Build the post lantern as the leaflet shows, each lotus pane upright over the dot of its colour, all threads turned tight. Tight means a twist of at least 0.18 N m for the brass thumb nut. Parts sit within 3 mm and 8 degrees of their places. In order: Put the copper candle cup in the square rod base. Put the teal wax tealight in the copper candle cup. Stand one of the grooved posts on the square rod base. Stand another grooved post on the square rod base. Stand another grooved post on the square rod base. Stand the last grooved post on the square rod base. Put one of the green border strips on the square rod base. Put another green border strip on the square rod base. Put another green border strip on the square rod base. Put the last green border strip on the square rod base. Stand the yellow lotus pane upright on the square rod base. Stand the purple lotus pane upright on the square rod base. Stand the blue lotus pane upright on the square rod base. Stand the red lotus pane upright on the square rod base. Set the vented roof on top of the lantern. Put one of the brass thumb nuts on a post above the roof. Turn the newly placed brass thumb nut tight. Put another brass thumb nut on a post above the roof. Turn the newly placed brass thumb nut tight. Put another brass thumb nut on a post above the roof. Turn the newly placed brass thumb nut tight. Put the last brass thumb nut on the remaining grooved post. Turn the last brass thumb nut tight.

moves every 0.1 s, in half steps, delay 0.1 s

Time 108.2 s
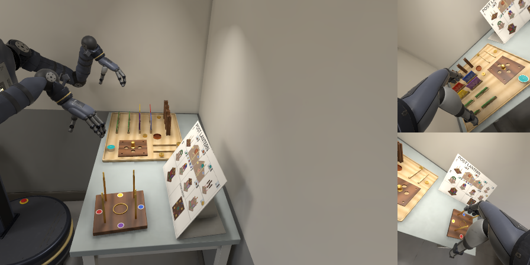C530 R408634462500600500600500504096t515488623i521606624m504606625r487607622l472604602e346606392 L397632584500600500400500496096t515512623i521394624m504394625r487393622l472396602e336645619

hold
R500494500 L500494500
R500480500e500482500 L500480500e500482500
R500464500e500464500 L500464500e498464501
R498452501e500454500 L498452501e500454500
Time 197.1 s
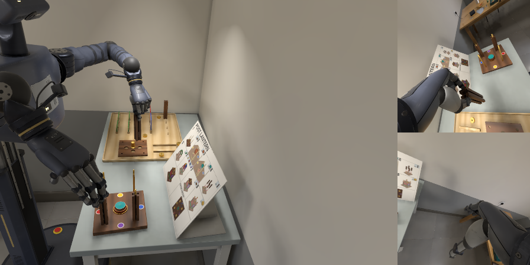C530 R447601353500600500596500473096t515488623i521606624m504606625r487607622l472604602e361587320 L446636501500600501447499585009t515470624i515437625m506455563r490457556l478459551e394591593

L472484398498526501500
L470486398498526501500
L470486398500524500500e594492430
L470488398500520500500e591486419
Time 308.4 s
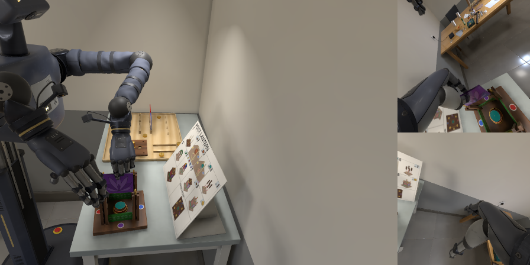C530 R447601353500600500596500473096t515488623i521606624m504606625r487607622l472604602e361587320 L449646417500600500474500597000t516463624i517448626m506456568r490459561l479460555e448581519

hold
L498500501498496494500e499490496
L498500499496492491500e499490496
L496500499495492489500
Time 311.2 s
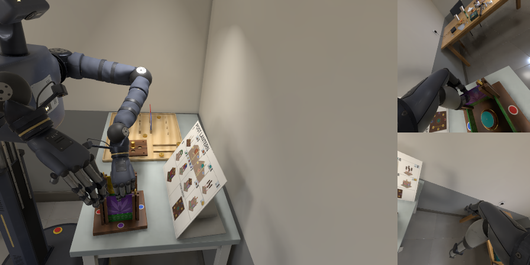C530 R447601353500600500596500473096t515488623i521606624m504606625r487607622l472604602e361587320 L448671417502600497467504594000t515463624i517447626m506456568r490459561l479460555e448597518

Lt500503500i500498500
Lt501504500i500497500
L500500500t501504500i500495500
Lt500504500i499492500m500500503r500500502l500500502
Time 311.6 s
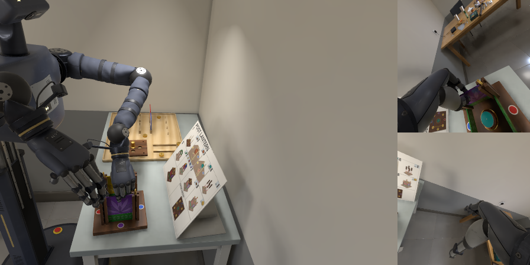C530 R447601353500600500596500473096t515488623i521606624m504606625r487607622l472604602e361587320 L449671417502600497467504594001t516466624i517445626m506456568r490459561l479460555e448598518

Lt499502500m500501503
Lm500501504r499500503
Lm500500502l500500502
Lm500500502r500500502
Lm500499502r500500502
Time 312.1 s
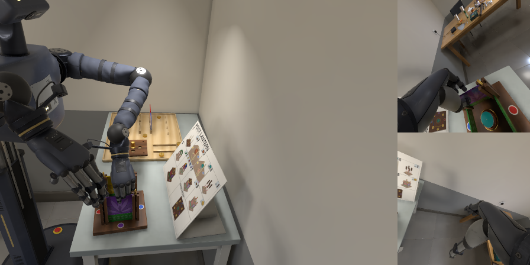C530 R447601353500600500596500473096t515488623i521606624m504606625r487607622l472604602e361587320 L448671417502600497467504594007t515469624i516438626m506457572r490459564l478460558e448598517

Ll500501501
Lr500501501
hold
L500496500
L500476500e502478499
L500454500t500502500i499498500e503458503
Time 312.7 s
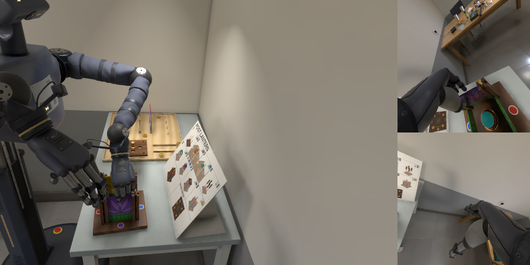C530 R447601353500600500596500473096t515488623i521606624m504606625r487607622l472604602e361587320 L448670417502600497467504594007t515469624i516437626m506456574r490460566l478461559e448597517

L499440502
L500438506500498500500
L502450531501494502500
L507466558501488502500
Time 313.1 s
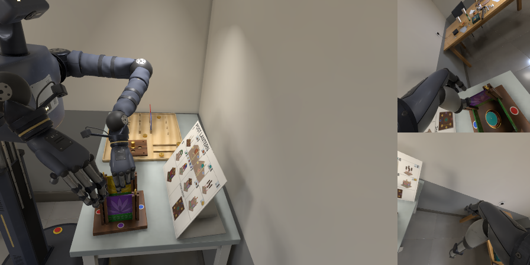C530 R447601353500600500596500473096t515488623i521606624m504606625r487607622l472604602e361587320 L448658418502600497466504594010t515471624i515436626m506456574r490460566l478461559e448588519

L509482584500484500500
L510494601502482499500e483492593
L507504608502480501500e476496597
L507508608501478502500e468500599
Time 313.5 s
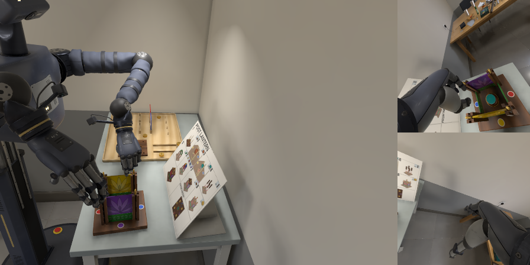C530 R447601353500600500596500473096t515488623i521606624m504606625r487607622l472604602e361587320 L450654437502600497455503589010t515471624i515436626m506456574r490460566l478461559e446586535

L507510606500476500500e462502592
L507510606502476501500e456504592
L505512606502476501500e448512588
L505514606502476501500e441510590
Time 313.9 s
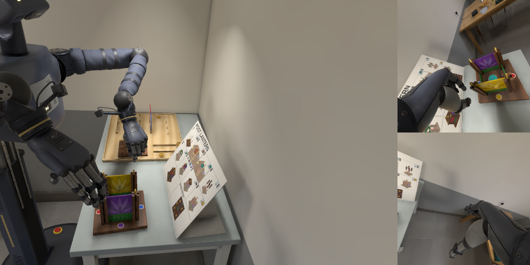C530 R447601353500600500596500473096t515488623i521606624m504606625r487607622l472604602e361587320 L452656460502600498439503579010t515471624i515436626m506456574r490460566l478461559e438586556

L505514606501476502500e433508584
L504512604500474500500e427506579
L504512604502474499500
L503512607502474501500
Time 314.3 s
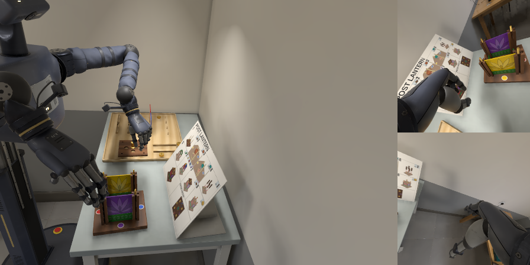C530 R447601353500600500596500473096t515488623i521606624m504606625r487607622l472604602e361587320 L453659483502600498425503566010t515471624i515436626m506456574r490460566l478461559e423588575

L501512607501474502500
L500512605501474502500
L500512605502474501500
L500512605502472499500
